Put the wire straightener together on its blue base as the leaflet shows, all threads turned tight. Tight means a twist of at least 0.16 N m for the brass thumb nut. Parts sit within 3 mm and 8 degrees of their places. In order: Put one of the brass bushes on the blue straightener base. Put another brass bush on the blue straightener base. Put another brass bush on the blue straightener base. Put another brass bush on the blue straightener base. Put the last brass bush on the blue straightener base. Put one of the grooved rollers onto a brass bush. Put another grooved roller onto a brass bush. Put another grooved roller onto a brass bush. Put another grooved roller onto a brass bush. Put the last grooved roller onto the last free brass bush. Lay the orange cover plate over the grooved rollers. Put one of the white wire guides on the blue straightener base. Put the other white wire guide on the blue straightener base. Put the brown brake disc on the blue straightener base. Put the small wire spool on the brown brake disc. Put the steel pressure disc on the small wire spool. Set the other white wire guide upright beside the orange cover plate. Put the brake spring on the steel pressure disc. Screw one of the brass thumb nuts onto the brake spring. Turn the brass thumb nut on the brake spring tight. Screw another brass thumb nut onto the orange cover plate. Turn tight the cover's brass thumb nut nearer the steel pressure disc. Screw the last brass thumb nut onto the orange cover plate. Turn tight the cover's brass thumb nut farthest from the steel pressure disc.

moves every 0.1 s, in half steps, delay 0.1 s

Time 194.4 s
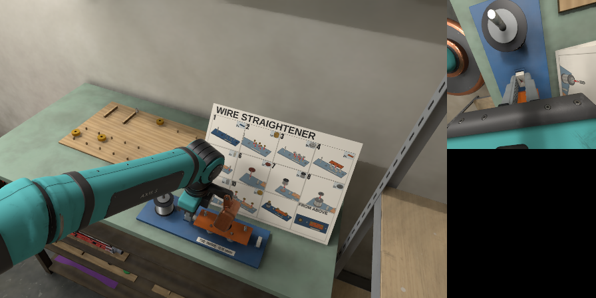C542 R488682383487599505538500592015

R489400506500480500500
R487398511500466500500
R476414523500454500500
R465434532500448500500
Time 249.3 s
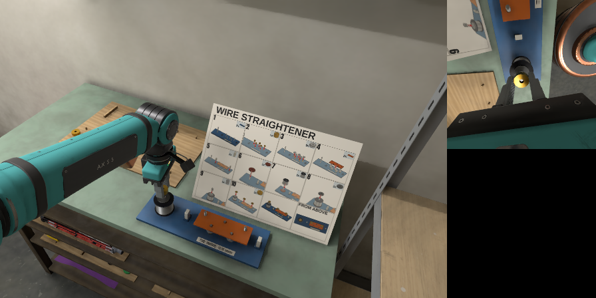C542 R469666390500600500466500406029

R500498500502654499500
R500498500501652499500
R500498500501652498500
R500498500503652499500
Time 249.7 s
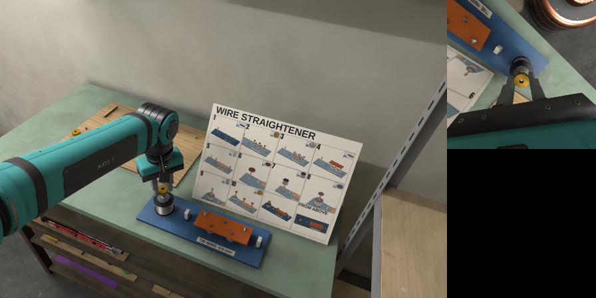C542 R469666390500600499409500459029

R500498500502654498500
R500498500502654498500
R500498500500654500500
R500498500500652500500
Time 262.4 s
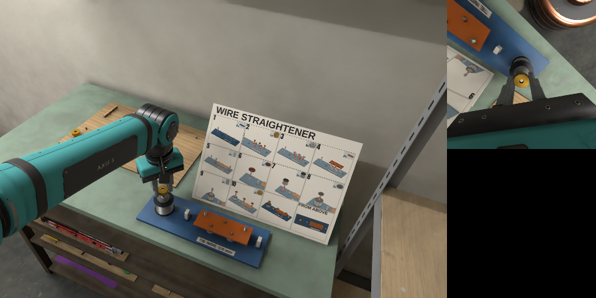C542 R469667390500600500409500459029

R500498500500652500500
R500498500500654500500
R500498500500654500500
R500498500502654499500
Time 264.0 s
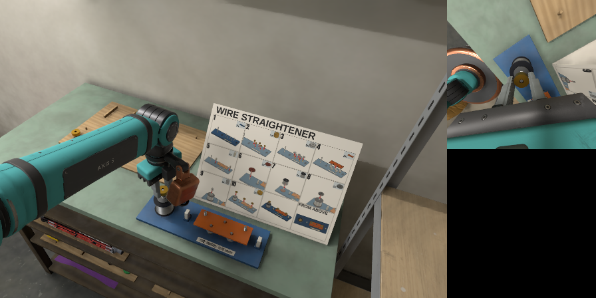C542 R468667390500600500566500575029

hold
hold
R501498499500516500500
R501498499500532500500
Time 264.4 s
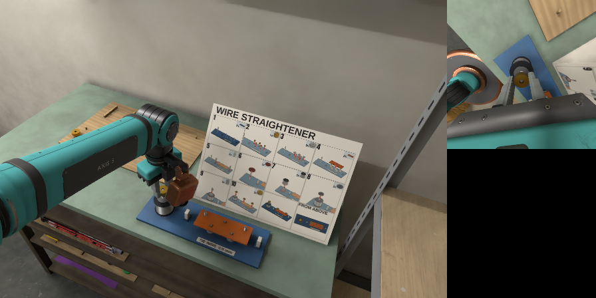C542 R468667390500600500568500574029

R501498499500544500500
R501498499499546499500
R500498500500536500500
hold
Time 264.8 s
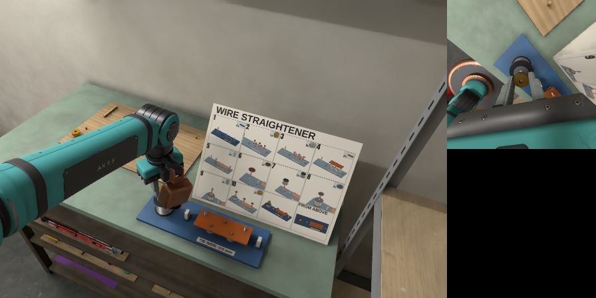C542 R469667390500600500581500559029

R500498500
hold
hold
hold
R500498500500518500500
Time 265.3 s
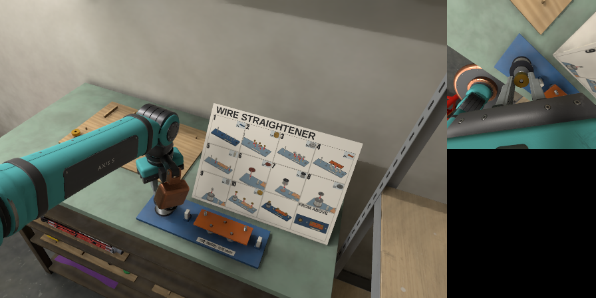C542 R469667390500600500585500553029

R500498500500536500500
R500498500500552500500
R501498498501554498500
R501498498501544498500
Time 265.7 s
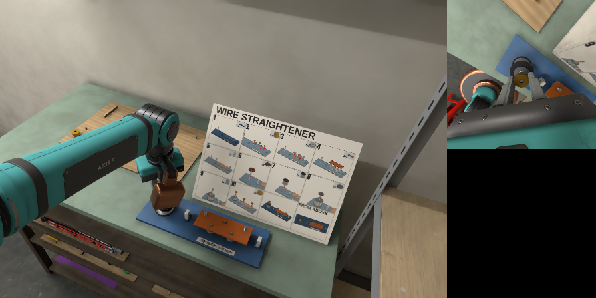C542 R469667390499600500591500542029

hold
hold
R500498500500506500500
hold
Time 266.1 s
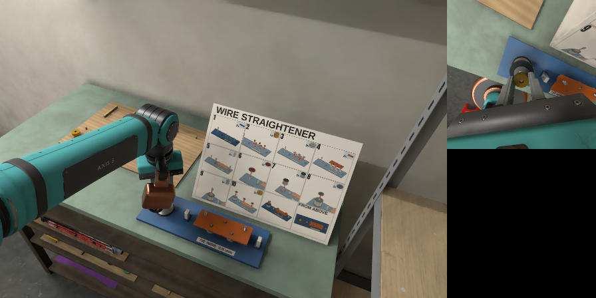C542 R469667390500600500597500525028

hold
R499498498500500500500
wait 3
R500498498500500500510
R500498498500500500509
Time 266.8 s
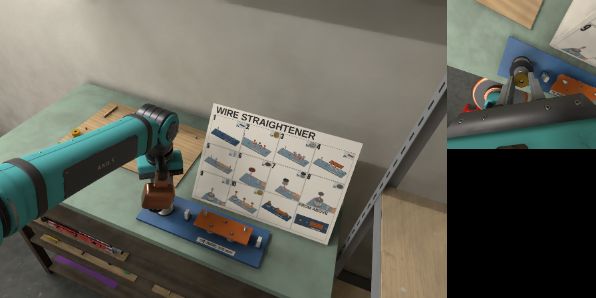C542 R469667390500600500597500524029

R500496500
R497480503
R493460511
R482454539500494500500
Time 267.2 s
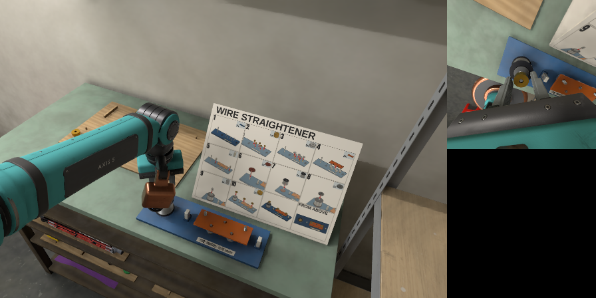C542 R469666391500600500597500524037

R469458575500486500500
R454480606500476500500
R442498627500470500504
R430512631502464501500
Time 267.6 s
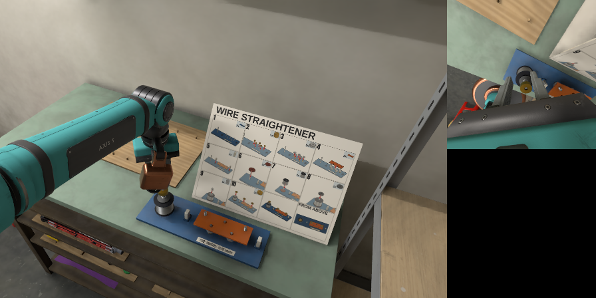C542 R464660402500600500595500532037

R416520629502460501500
R404522623502456501500
R395524619502454501500
R390524613502452501500
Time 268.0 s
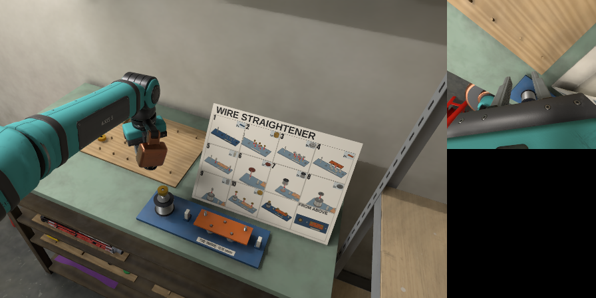C542 R452663422500600499586500551041

R385526608502452501500
R381524604502452501500
R378524602502452501500
R376524601501452501500
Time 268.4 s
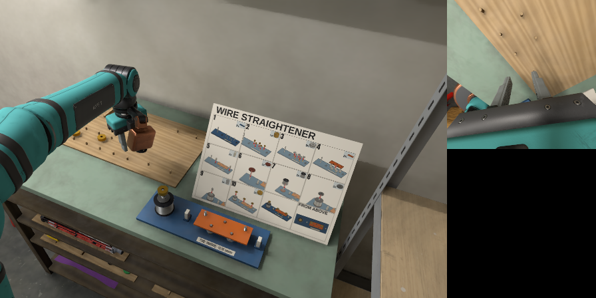C542 R435667438500600500571500571041

R376526598501454501500
R378528597501458502500
R383532593501462502500
R394534583501468502500
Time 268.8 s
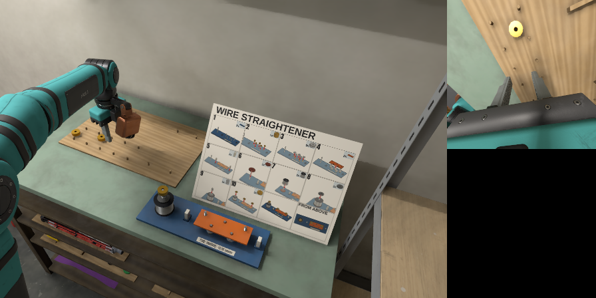C542 R416672454500600499552500585041

R411538570501474502500
R434538550503482501500
R457534532503488501500
R477524517
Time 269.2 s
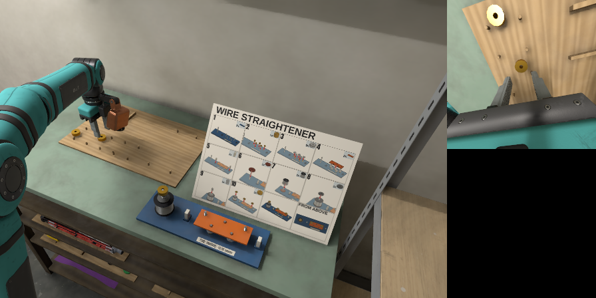C542 R403678465500600500540500592041

R490512507
hold
R500500500500500500500
hold
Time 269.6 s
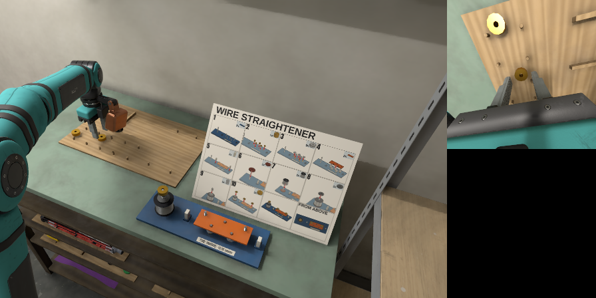C542 R401680466500600500538500592041

hold
R499498498
hold
R499504498
R499516498
R501526497500498500500
R501530497
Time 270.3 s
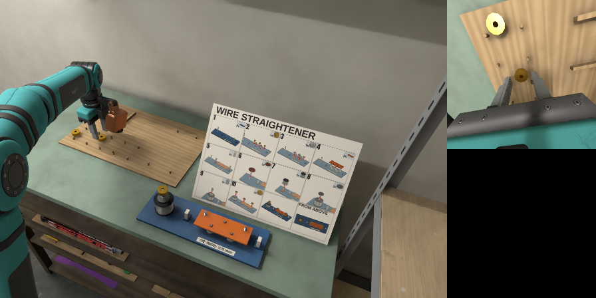C542 R401682466500600500538500592041

R501524497
hold
hold
hold
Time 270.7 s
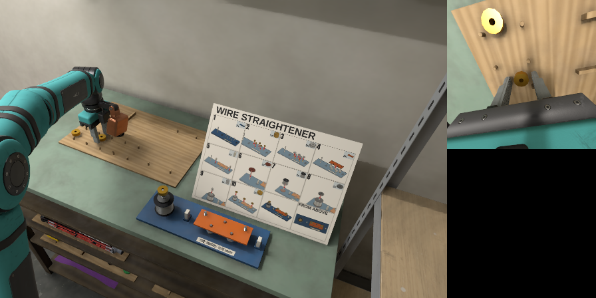C542 R401685466500600500538500593041

R499498498500500500478
hold
hold
hold
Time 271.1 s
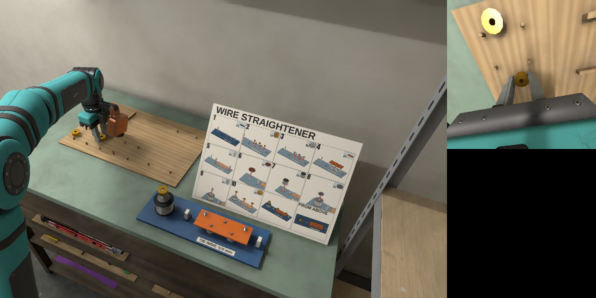C542 R401686466500600500538500593028

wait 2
R503470497500498500500
R510440492500494500500
R529410475500484500500
R551396454500474500500
R577406433500464500500
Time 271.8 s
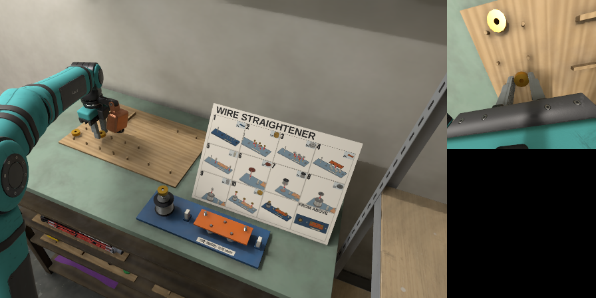C542 R402679465500600500535500594028

R594422416500456500500
R607446406500452500500
R610464403500448500500
R611476403500448500500
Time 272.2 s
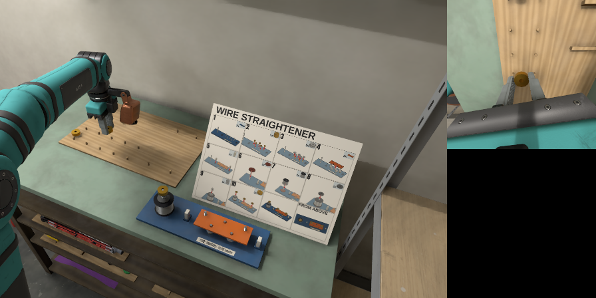C542 R415667454500600500515500599028

R609482405500446498500
R605486407500446498500
R602486408500446498500
R599486411500446500500
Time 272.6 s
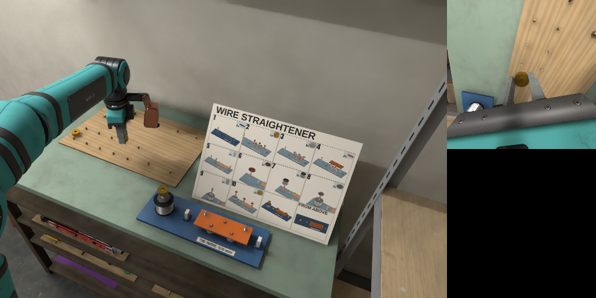C542 R431664440500600500486500599028

R599486411500446500500
R598488412501446498500
R598486413501446498500
R597488412501448498500
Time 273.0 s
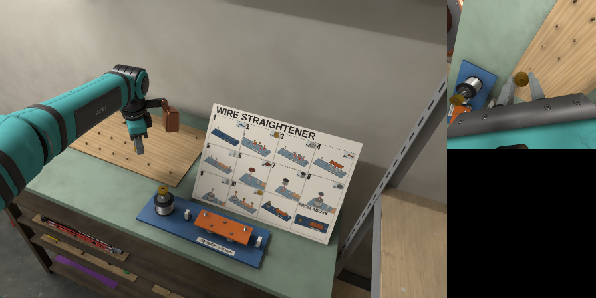C542 R447662427499600500459500591028

R597486414501448498500
R599488411498446499500
R601486410498446499500
R602486408498446499500
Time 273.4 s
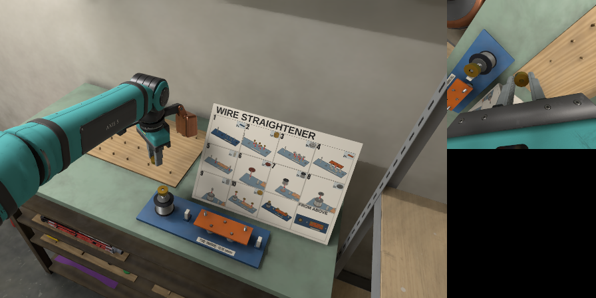C542 R462661414499600501435499576028

R606486405500446500500
R610490401502446499500
R613496400500448497500
R611514402499450498500
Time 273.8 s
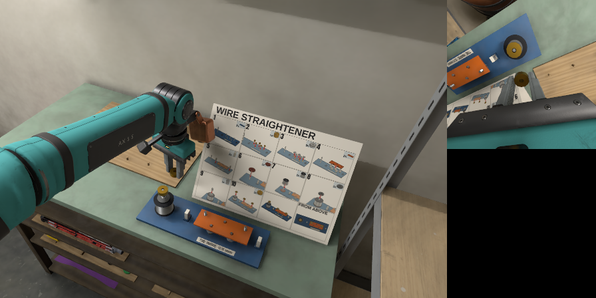C542 R478659400499600500416499554028

R602530407499456498500
R584550425499462498500
R560562444499470498500
R535562465499478498500
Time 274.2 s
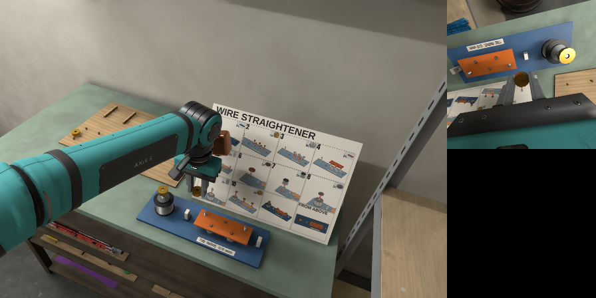C542 R494663386499600500405499532028

R518550482
R506532490
hold
hold
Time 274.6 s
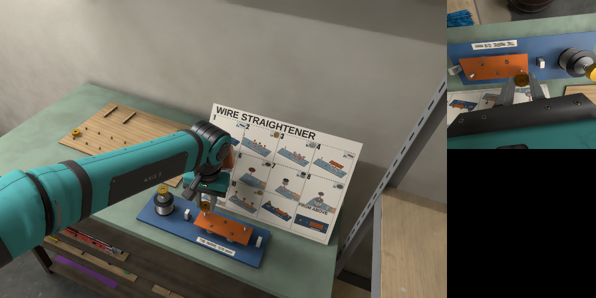C542 R499671382500600500403500523028

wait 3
R498498499
R498500499
R498504499
R500508498
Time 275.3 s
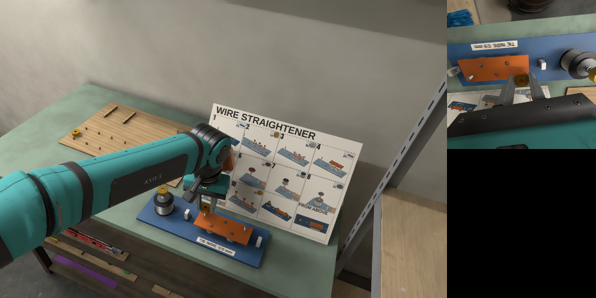C542 R499672382500600500403500523028

R500510498
R500510498
R498510499
R498510499
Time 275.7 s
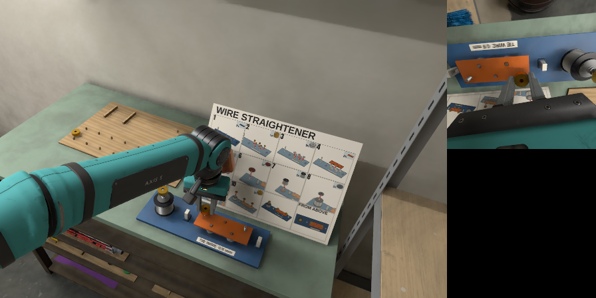C542 R499674382500600500403500523028

R498508499
R498506499
hold
hold
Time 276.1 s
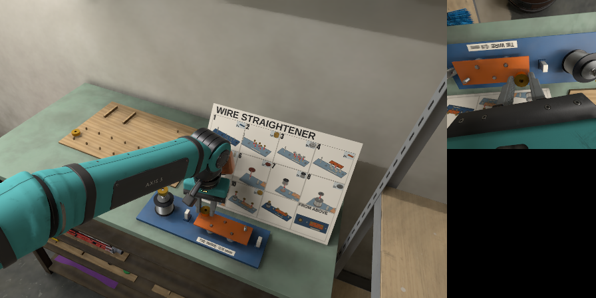C542 R499676382500600500403500523029

R500500498500546500500
R500500498500592500500
R499500498500632500500
R499500498500650500500
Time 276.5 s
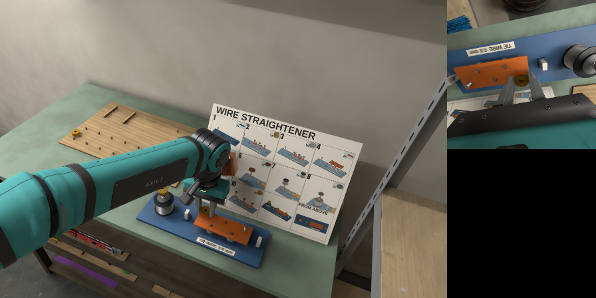C542 R499676382500600500408500539028

R499500498500656500500
R499500499500658500500
R498500499500660500500
R501500498500660500500
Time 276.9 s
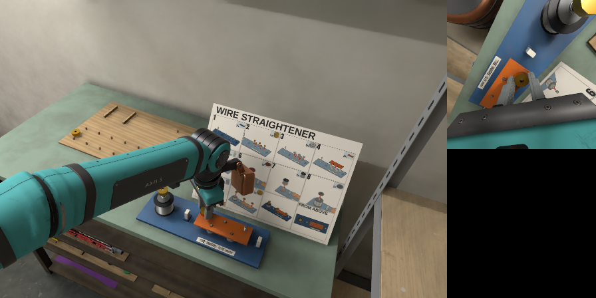C542 R499676382500600500463500593028

R500500498500660500500
R500500498500660500500
R500500498500660500500
R499500498500660500500
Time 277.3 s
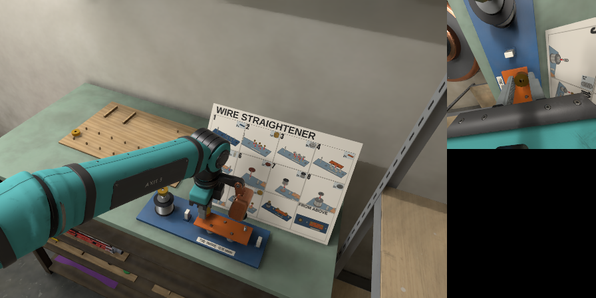C542 R499676382500600500545500590028

R500500497500660500500
R500500497500660500500
R499500497500660500500
R499500498500652500500
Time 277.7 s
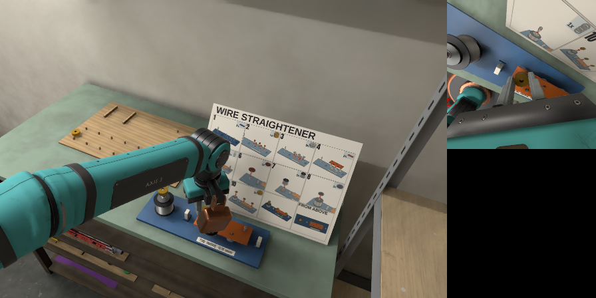C542 R499676382500600500596500527028

R498500498500612500500
R498500498500568500510
R499500498500530500509
hold
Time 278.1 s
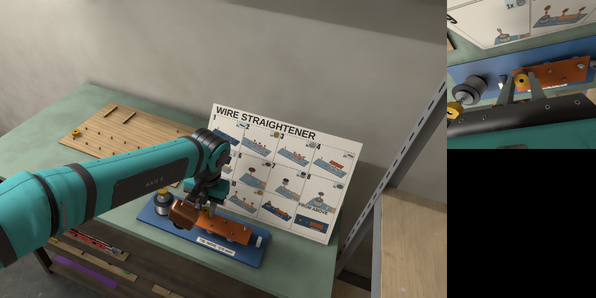C542 R499676382500600500592500462038

hold
hold
hold
R496496497500456500500
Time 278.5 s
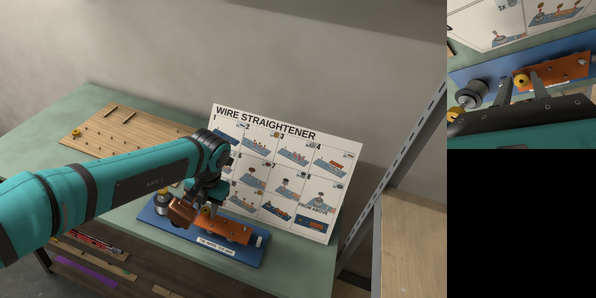C542 R499676382500600500590500457037

R496496497500410500500
R497496497500372500500
R498498499500356500500
R498498498500352500500
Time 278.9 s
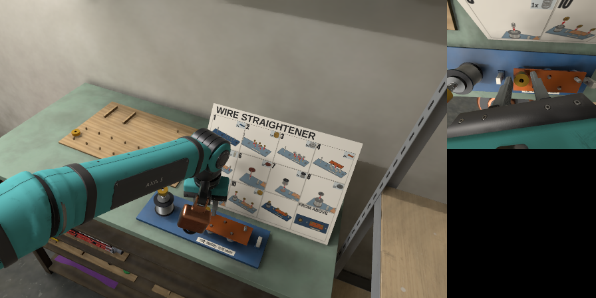C542 R499676382500600500600500500037

R498498498500350500500
R499498498500350500500
R499498497500348500500
R498498499501348498500
